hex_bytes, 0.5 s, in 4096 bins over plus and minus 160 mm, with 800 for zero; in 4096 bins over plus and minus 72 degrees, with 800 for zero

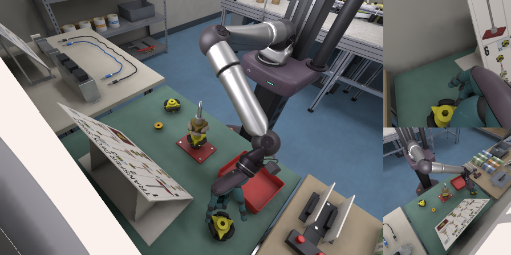R 120 569 176, 4 75 -66, -100 0 -6, 60, tips 15 -4 125, 15 97 126, 6 43 75, -10 40 66, -21 39 60. Camera 655, 3 74 67, 100 -4 0

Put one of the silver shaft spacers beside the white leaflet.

6387843A97378028E4B2F8028B77FD80076F7FD800800800800800800800800800
